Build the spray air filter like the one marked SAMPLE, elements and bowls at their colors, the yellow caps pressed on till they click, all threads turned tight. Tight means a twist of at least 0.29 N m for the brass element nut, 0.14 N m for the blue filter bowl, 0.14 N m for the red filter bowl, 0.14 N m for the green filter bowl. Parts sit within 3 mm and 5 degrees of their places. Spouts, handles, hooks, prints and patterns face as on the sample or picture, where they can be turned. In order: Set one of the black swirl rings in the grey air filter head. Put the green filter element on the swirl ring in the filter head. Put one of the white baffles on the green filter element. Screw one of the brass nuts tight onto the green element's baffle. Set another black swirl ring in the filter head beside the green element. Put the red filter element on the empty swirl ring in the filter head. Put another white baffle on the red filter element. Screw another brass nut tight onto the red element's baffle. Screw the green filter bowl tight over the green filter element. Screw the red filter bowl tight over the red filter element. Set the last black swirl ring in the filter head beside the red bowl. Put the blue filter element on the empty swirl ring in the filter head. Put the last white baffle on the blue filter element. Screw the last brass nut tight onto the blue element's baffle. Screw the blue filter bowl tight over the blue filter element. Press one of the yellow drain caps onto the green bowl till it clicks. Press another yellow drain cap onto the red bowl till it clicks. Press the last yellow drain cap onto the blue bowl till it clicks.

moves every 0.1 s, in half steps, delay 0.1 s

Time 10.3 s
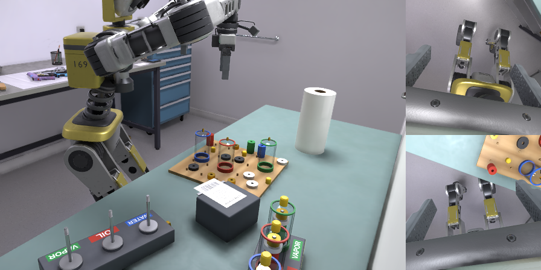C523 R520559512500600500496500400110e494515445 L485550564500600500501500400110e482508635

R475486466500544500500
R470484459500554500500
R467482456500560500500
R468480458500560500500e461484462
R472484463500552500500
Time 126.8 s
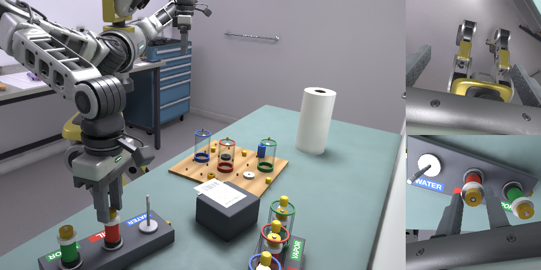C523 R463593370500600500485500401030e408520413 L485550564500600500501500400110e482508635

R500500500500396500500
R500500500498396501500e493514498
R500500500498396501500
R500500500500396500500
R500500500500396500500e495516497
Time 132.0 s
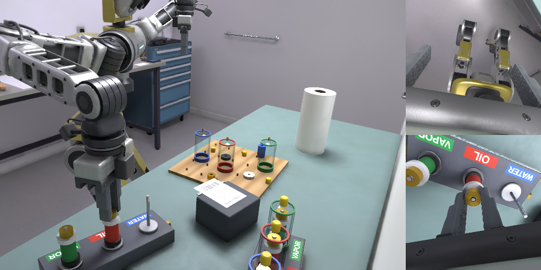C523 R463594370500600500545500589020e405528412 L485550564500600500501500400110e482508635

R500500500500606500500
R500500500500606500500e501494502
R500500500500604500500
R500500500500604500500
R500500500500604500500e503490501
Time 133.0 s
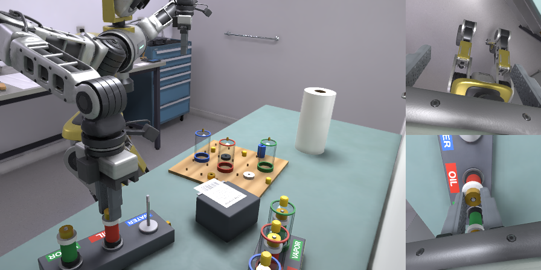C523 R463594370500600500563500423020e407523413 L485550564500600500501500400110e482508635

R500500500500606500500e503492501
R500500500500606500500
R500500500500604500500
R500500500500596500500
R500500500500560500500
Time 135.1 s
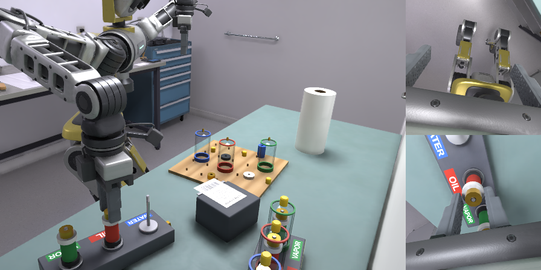C523 R463594370500600500574500433030e407523413 L485550564500600500501500400110e482508635

R500500500500396500500e495516497
R500500500500396500500
R500502500500396500500
R500500500500394500500
R500500500500394500500e496512499
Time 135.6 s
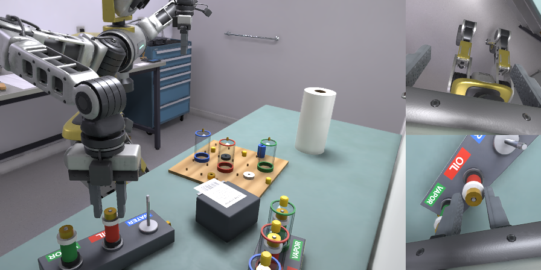C523 R463594370500600500597500526030e406526412 L485550564500600500501500400110e482508635

R500500500500396500500
R501500502500396500500
R500500500500396500500e497510499
R500500500500396500500
R500500500500396500500
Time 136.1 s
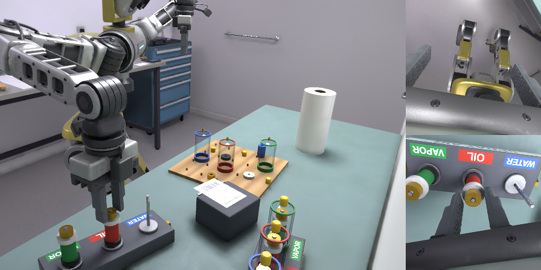C523 R463594371500600500531500595030e405529412 L485550564500600500501500400110e482508635

R500500500500396500500e497510499
R500500500500396500500
R500500500500396500500
R500500500500396500500e499510498
R500500500500396500500
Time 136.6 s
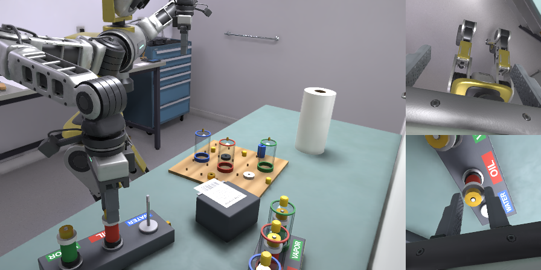C523 R463594371500600500437500578030e405531412 L485550564500600500501500400110e482508635

R500500500500396500500
R500500500500396500500
R500500500500396500500e501510497
R499500498500394500500
R500500500500394500500
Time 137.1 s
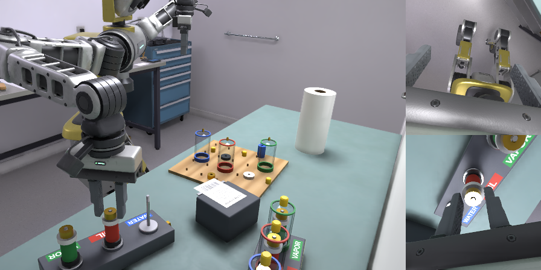C523 R463594371500600500401500490030e404533412 L485550564500600500501500400110e482508635

R500500500500396500500e498504501
R500500500500404500500
R500500500500440500500
hold
hold
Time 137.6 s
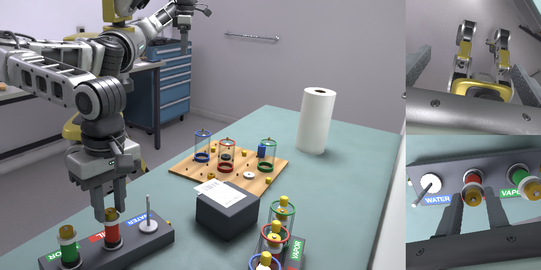C523 R463594371500600500436500424030e404533412 L485550564500600500501500400110e482508635

R500500500500500500470
hold
hold
hold
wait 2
R500500500500544500500e498504501
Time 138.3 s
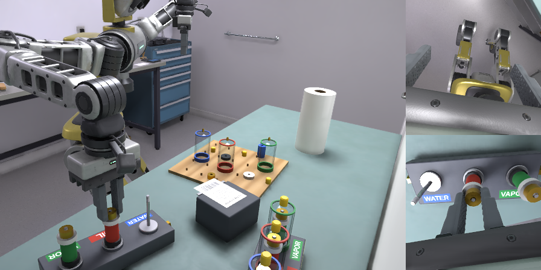C523 R463594371500600500436500423021e404533412 L485550564500600500501500400110e482508635

R500500500500588500500
R500500500500602500500
R500500500500604500500e502496499
R500500500500606500500
R500500500500604500500
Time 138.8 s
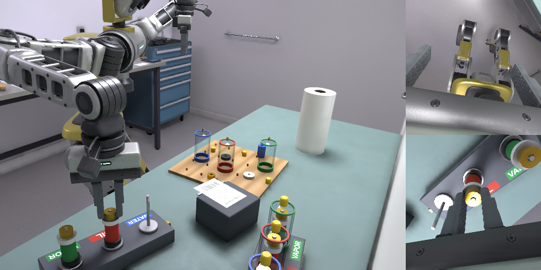C523 R463594371500600500400500495021e404532412 L485550564500600500501500400110e482508635

R500500500500604500500e502496499
R500500500500604500500
R500500500500604500500
R500500500500606500500
R500500500500606500500e502498499
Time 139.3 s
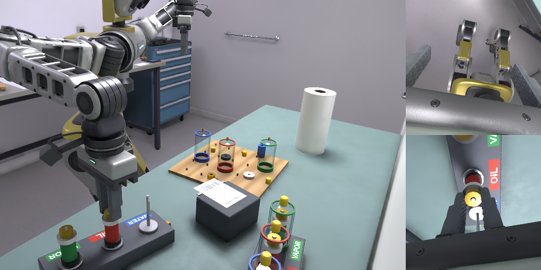C523 R463594370500600500441500581021e405530412 L485550564500600500501500400110e482508635

R500500500500604500500
R500500500500604500500
R498500501500604500500
R498500501500604500500e502498499
R500500500500604500500
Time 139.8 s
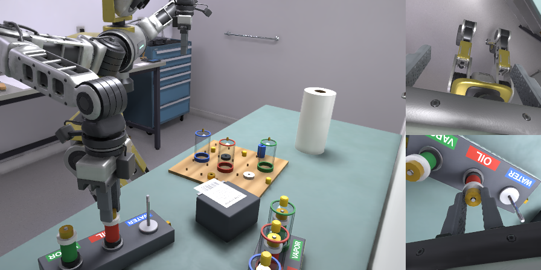C523 R463594370500600500536500593021e405529412 L485550564500600500501500400110e482508635

R500500500500606500500
R500500500500606500500
R498500501500604500500e501492502
R500500500500604500500
R500500500500604500500
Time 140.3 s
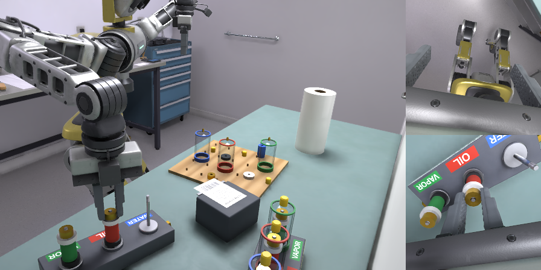C523 R463594370500600500598500520021e406526412 L485550564500600500501500400110e482508635

R500500500500604500500e501492502
R500500500500604500500
R500500500500604500500
R500500500500604500500e503490501
R500500500500606500500
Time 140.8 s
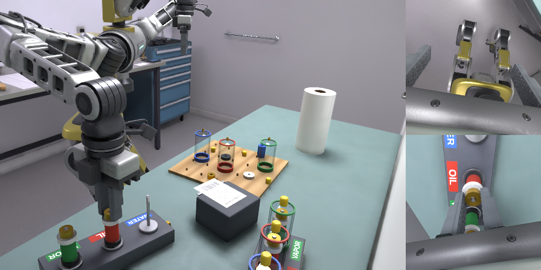C523 R463594370500600500571500429021e407523413 L485550564500600500501500400110e482508635

R500500500500606500500
R500500500500604500500e505488503
R500500500500604500500
R500500500500596500500
R500500500500560500500e501494502
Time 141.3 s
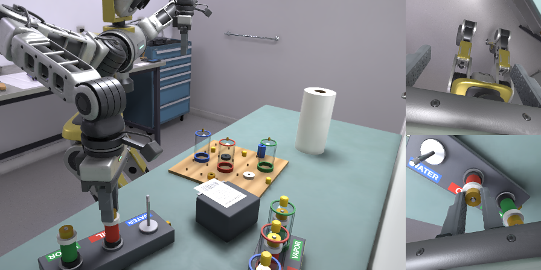C523 R463594370500600500480500402021e409519413 L485550564500600500501500400110e482508635

R500500500500522500500
hold
hold
R500500500500500500510
R500500500500500500509
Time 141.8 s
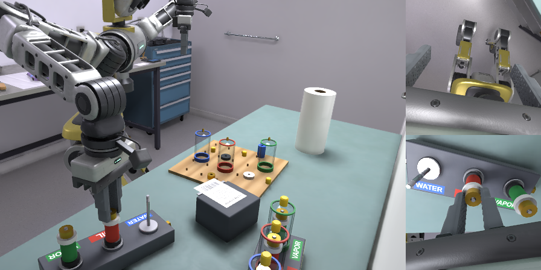C523 R463594370500600500462500407023e409519413 L485550564500600500501500400110e482508635

hold
hold
R500500500500492500500
R500500500500456500500
R500500500500418500500
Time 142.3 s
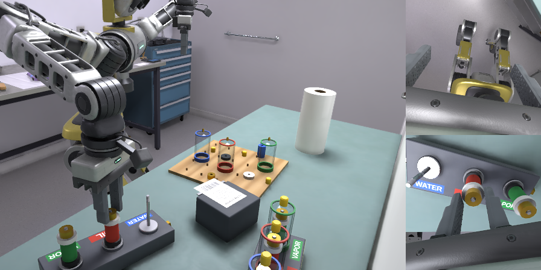C523 R463594370500600500476500403030e408520413 L485550564500600500501500400110e482508635

R500500500500400500500e493516498
R500500500500396500500
R500500500500396500500
R500500500500404500500
R500500500500442500500e497512497
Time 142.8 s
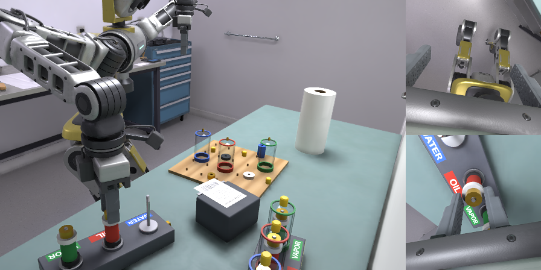C523 R463594371500600500565500424030e407523413 L485550564500600500501500400110e482508635

R500500500498480501500
hold
R500500500500500500470
hold
R500500500
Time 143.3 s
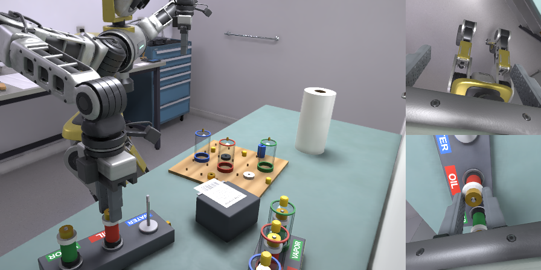C523 R463594370500600500572500430021e407524413 L485550564500600500501500400110e482508635

hold
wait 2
R500500500500530500500
R500500500500558500500
R500500500500564500500
R500500500500556500500
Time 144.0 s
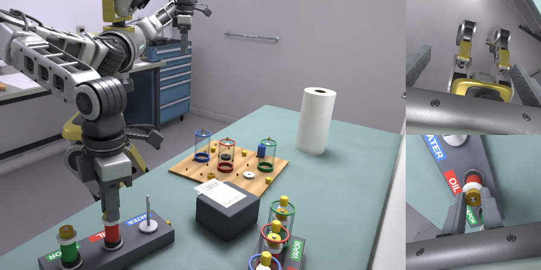C523 R463594370500600500545500411020e407522413 L485550564500600500501500400110e482508635

R500500500500542500500
R498500501500528500500
R500500500500516500500
hold
hold
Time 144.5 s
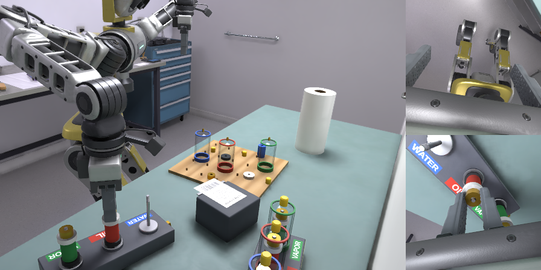C523 R463594370500600500524500403020e408521413 L485550564500600500501500400110e482508635

R500500500500516500500e497506499
R500500500500526500500
R500500500500520500500
hold
hold
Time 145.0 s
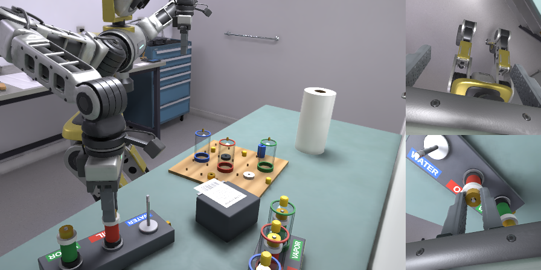C523 R463594370500600500512500401020e408521413 L485550564500600500501500400110e482508635

R498500501500502500510
hold
hold
hold
R502496499
R503476501500488500500
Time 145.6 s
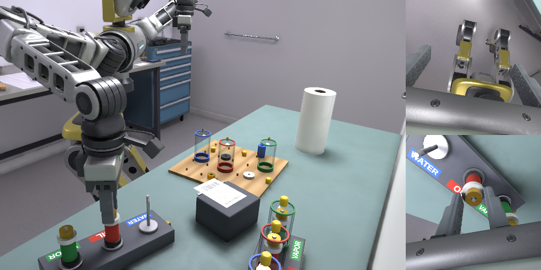C523 R463594371500600500512500401030e408521413 L485550564500600500501500400110e482508635

R509456510500472500500
R532454536500458500500
R559466561500448500500
R571482574500442500500
R574492577502442499500e530522482
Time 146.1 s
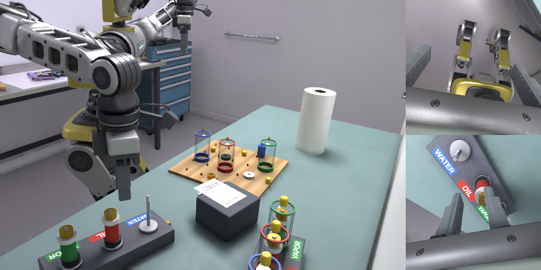C523 R473584380500600499545499411030e409520413 L485550564500600500501500400110e482508635

R574496577502444499500
R574498577500444500528
R574502577500444500500
R574502577500444500500
R574500577500444500500
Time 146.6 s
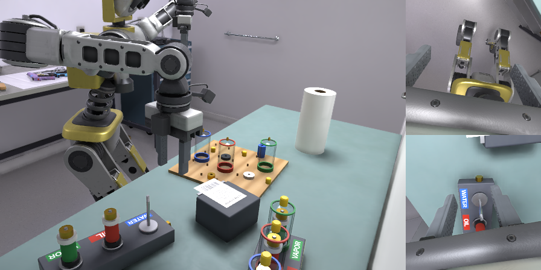C523 R493584401500600500585500448058e423529407 L485550564500600500501500400110e482508635

R574500577500444500500
R574502577502442499500
R574502577502442499500
R576500577500444500500
R577500579500444500500e610562529
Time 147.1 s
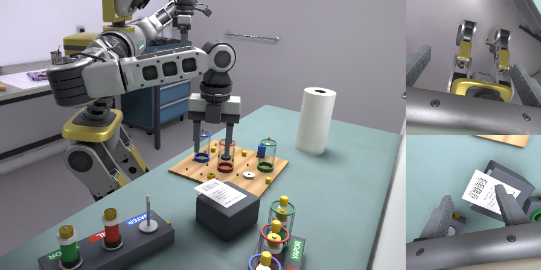C523 R514584423500600500600500501058e450549406 L485550564500600500501500400110e482508635

R575502579500444500500e599534534
R575502579500444500500e591506537
R575502579500444500500e586490540
R574502577499444498500e578482543
R574506577501442497500e576476548
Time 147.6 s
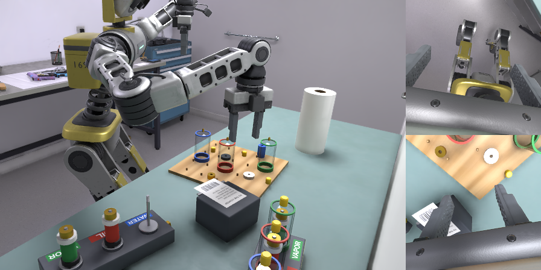C523 R535584445499600500585501552058e475551417 L485550564500600500501500400110e482508635

R571510574502442499500e571484553
R562516564500444500500
R547520550499446498500
R527522527501460497500
R512520511502476499500
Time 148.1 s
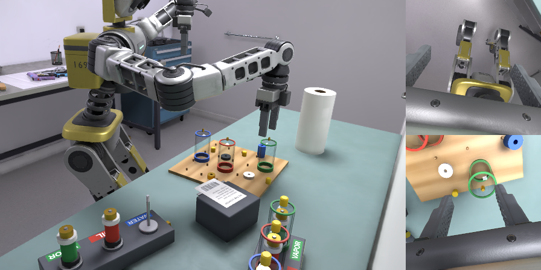C523 R551588462500600499547501588058e490550429 L485550564500600500501500400110e482508635

R503512503500488500500
hold
hold
hold
R499518498
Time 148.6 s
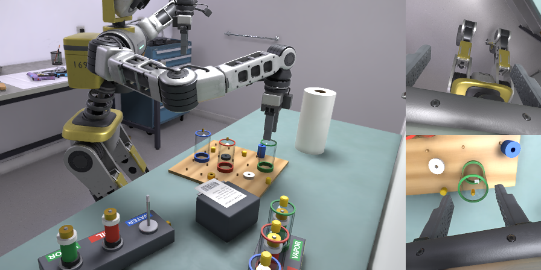C523 R552590462500600500540500592058e490550430 L485550564500600500501500400110e482508635

R500538500
R500544500
R500542500
R500528500
R500514500
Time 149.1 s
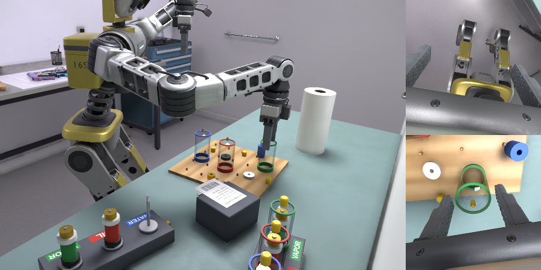C523 R552599462500600500540500592058e489555430 L485550564500600500501500400110e482508635

R500506500
hold
hold
R500498500500500500482
hold
